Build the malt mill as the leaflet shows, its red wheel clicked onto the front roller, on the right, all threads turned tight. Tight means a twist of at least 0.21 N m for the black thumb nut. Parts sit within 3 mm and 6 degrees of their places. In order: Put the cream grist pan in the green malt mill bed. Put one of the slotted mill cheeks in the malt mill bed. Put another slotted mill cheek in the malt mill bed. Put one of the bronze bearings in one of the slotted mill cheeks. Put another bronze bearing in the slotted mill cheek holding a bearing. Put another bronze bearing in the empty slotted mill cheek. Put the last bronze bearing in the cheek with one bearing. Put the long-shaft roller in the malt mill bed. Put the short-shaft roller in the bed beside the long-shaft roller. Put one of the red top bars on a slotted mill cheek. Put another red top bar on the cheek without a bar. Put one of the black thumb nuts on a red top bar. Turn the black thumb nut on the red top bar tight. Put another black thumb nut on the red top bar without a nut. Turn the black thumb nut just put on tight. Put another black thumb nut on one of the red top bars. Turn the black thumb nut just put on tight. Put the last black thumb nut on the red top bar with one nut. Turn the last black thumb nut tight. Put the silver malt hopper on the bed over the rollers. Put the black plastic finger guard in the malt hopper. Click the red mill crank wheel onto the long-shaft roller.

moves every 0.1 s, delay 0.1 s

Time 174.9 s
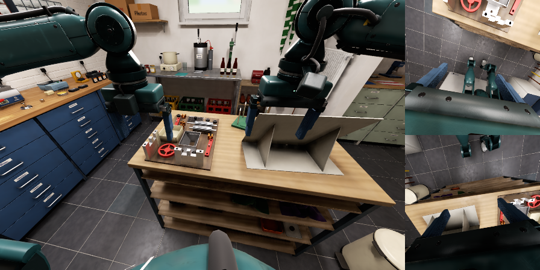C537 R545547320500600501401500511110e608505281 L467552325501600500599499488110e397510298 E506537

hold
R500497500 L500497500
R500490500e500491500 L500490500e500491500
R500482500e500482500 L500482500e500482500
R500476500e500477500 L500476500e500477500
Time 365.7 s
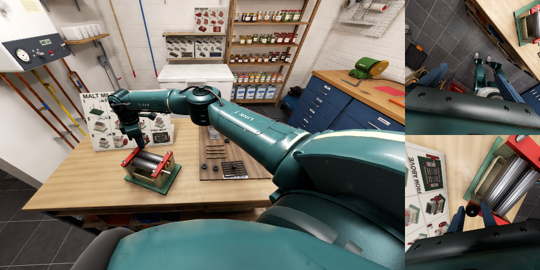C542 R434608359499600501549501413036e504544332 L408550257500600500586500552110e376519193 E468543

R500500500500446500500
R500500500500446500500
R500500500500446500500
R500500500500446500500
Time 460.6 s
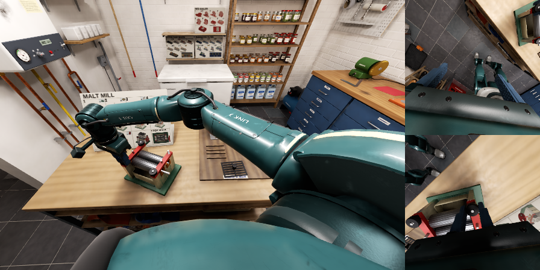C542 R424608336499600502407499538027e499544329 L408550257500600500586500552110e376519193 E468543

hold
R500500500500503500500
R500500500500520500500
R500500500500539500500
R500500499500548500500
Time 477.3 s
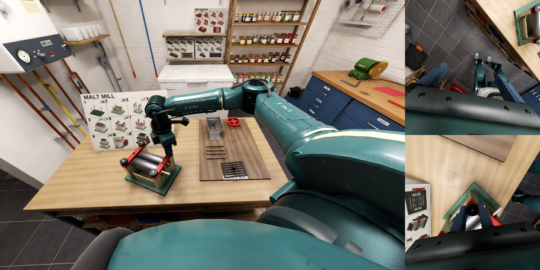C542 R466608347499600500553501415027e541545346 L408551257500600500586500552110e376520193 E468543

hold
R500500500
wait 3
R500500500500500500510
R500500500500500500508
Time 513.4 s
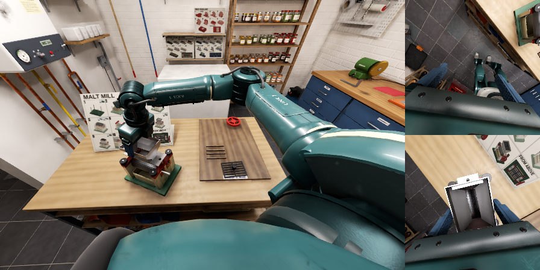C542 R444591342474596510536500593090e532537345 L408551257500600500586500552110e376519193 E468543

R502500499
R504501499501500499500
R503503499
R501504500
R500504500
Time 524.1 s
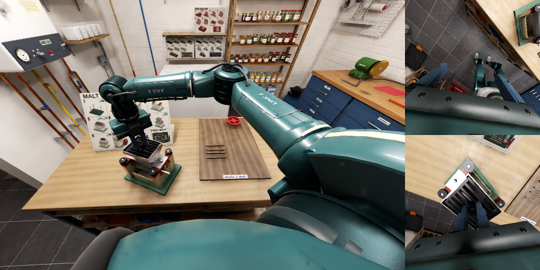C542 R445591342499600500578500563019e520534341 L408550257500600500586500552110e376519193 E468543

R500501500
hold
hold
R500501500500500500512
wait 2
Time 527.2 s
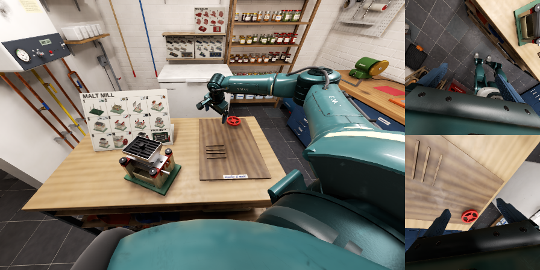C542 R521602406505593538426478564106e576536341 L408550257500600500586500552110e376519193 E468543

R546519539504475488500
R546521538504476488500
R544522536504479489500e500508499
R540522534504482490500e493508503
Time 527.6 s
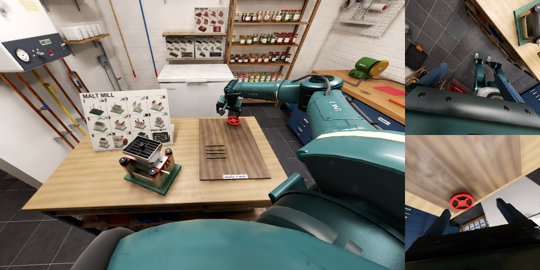C542 R541611422506589545405491531106e580540339 L408550257500600500586500552110e376519193 E468543

R530522527503487492500e490513503
R521522519502491495500e489515504
R510518509501495498500e492510502
R503513503e494508502
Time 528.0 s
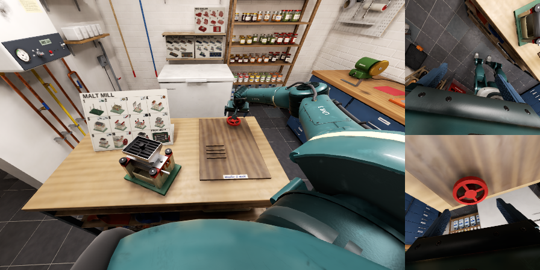C542 R554620433507587550401500514106e576545340 L408550257500600500586500552110e376519193 E468543

R499507500
hold
hold
hold
R498507502
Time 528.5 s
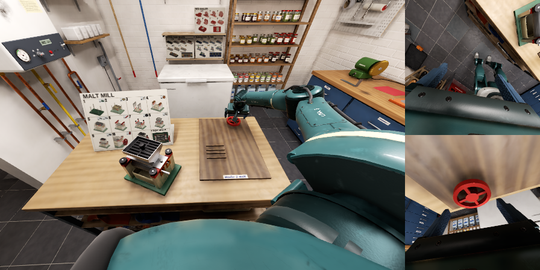C542 R554623433506586550401500513106e575547341 L408550257500600500586500552110e376519193 E468543

R497515503500501500500
R498518502
R499516501
R500514500
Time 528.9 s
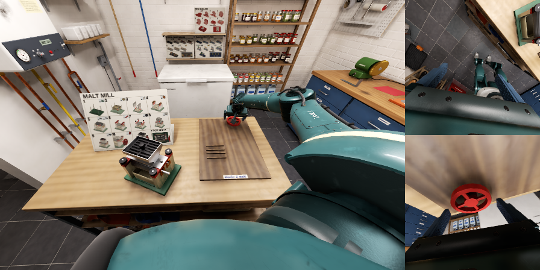C542 R553628434507586550401500514106e571551341 L408550257500600500586500552110e376519193 E468543

R500511500
R500507500
hold
hold
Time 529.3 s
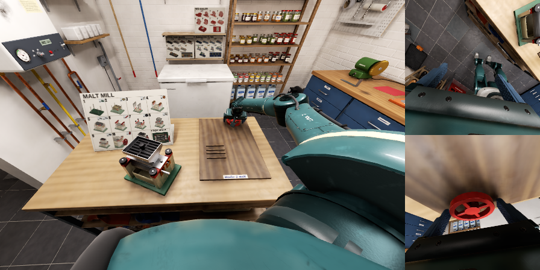C542 R553633434507586550401500514106e569554341 L408550257500600500586500552110e376519193 E468543

R500500500500500500460
R500500500500500500460
R500500500500500500460
R500500500500500500460
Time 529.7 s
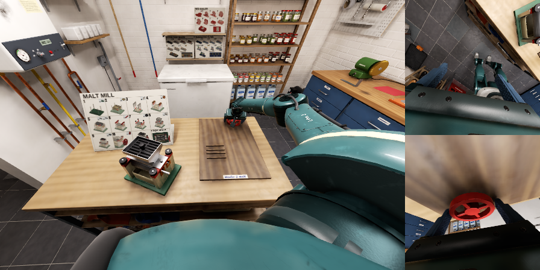C542 R553633434507586550401500514094e569554341 L408550257500600500586500552110e376519193 E468543

R500500500500500500460
R500500500500500500490
R500500500500500500490
R500500500500500500490
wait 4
R500493500
R499485498500500501500
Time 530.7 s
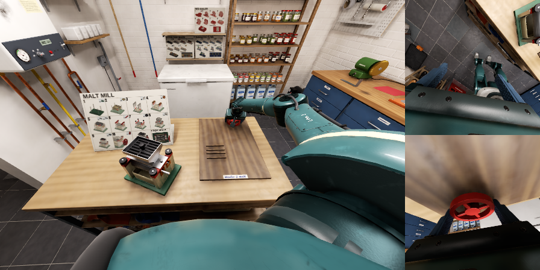C542 R553633434507586550401500514087e569554341 L408550257500600500586500552110e376519193 E468543

R495478492500502504500
R489476482500505508500
R481480469500509513500
R474485458499512518500
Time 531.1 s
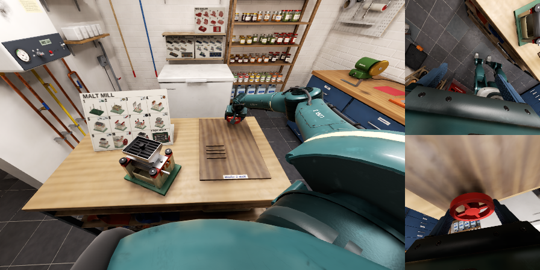C542 R550625430503587550402494517087e577548340 L408550257500600500586500552110e376519193 E468543

R470490452497515521500
R469494451496516523500
R469497452495517524500
R471499454494517524500
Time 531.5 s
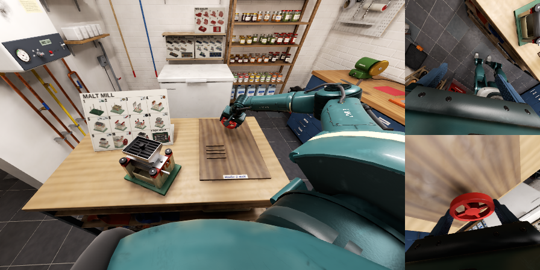C542 R538620411488587548413467537087e591543333 L408550257500600500586500552110e376519193 E468543

R472500457493516524500
R473500459492516524500
R474500460490516523500
R474500460489515523500
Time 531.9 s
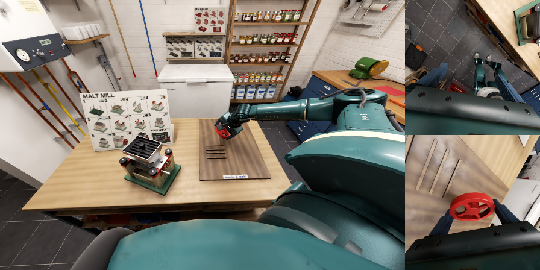C542 R526620392469584545441446560087e599544326 L408550257500600500586500552110e376519193 E468543

R475499460488515523500
R476499460486515522500
R476499461485514521500
R475499461485514521500
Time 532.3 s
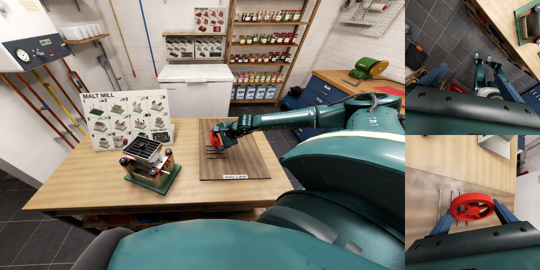C542 R515619375451578539476444580087e603545322 L408550257500600500586500552110e376519193 E468543

R475498460484513521500
R475498458482512520500
R474499457481512519500e499507500
R474499458481511519500
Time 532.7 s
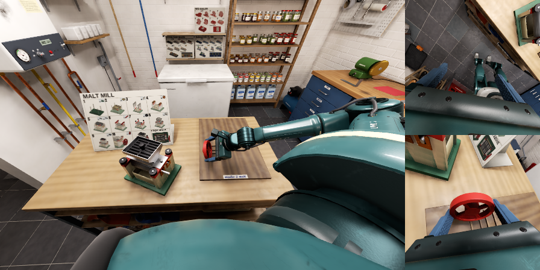C542 R505619358435569532507463593087e604547320 L408550257500600500586500552110e376519193 E468543

R479498465485508515500
R485499474488506510500
R487499479490505508500
R488499479491504508500
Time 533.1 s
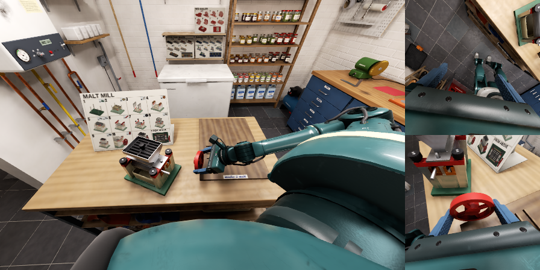C542 R495619342424560526525489596087e604553319 L408550257500600500586500552110e376519193 E468543

R485500476490504508500
R477499467487505510500
R470498462485506512500e493552474
R470499470487505510500e488551474
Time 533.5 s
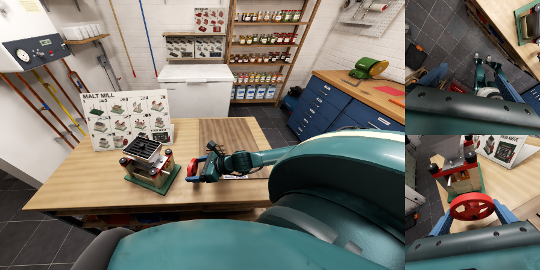C542 R488618331418554522531508595087e604566313 L408550257500600500586500552110e376519193 E468543

R473499483491503506500e484540481
R480499495495501503500e486524491
R488499502498500502500e491512498
R495499503e496504500
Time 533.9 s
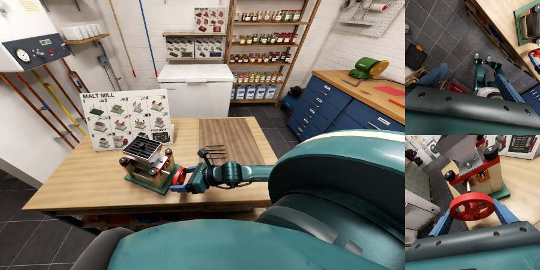C542 R477618323414548519534525591087e598584305 L408550257500600500586500552110e376519193 E468543

hold
hold
hold
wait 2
R501500500
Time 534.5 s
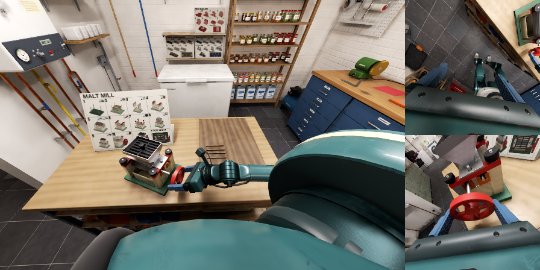C542 R475618324414547519534526591087e597585305 L408550257500600500586500552110e376519193 E468543

hold
hold
R498498502
R495495503e496504501
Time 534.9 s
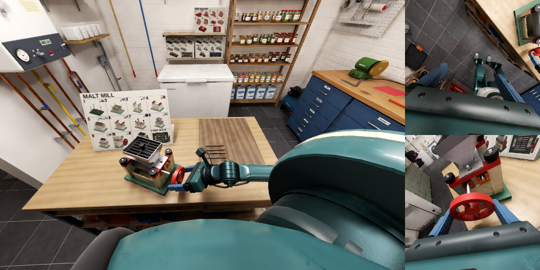C542 R475618324414547519534526591087e597585305 L408550257500600500586500552110e376519193 E468543

R494495502e495506499
R495495501500499501500e496505498
hold
hold
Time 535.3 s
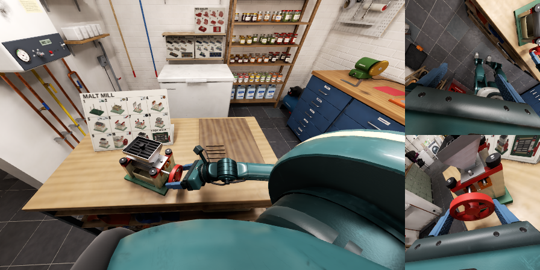C542 R473616325413547518533526591087e596587305 L408550257500600500586500552110e376519193 E468543

hold
R499500500
R498499501
R497499501e497507496
R496499501e495509494
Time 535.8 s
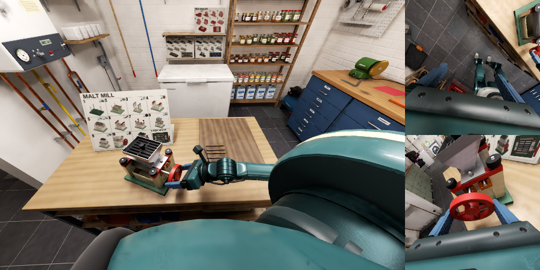C542 R473616325413547518533526591087e595587305 L408550257500600500586500552110e376519193 E468543

R496500501
R496500502
R495500502
R495500502
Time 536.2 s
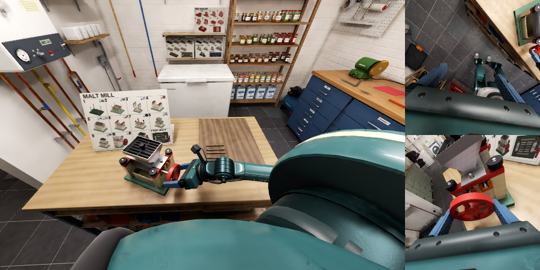C542 R471616326413547518533526591087e593590304 L408550257500600500586500552110e376519193 E468543

R495499502
R496499502
R496500502
R495500502
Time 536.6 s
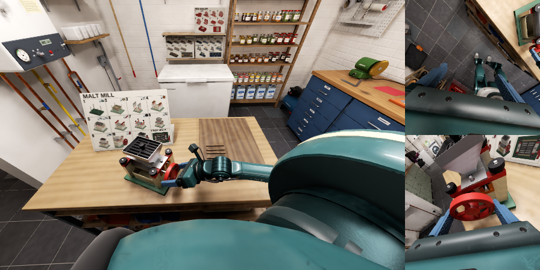C542 R469616326413547518533526591087e591591304 L408550257500600500586500552110e376519193 E468543

R495500502
R495499502
R500500500
hold
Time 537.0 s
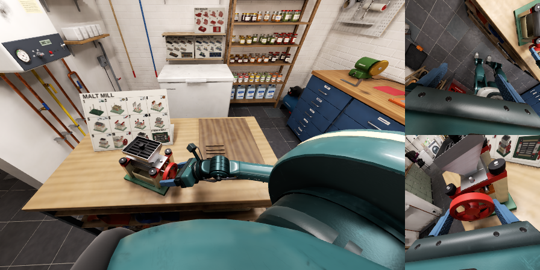C542 R468616327413547518533526591087e589592305 L408550257500600500586500552110e376519193 E468543

hold
hold
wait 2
R498499501
R496499502
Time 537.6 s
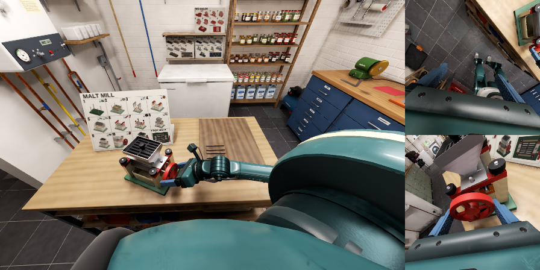C542 R468616327413547518533526591087e590592304 L408550257500600500586500552110e376519193 E468543

R494499502
R493499503
R491499504
R490499504
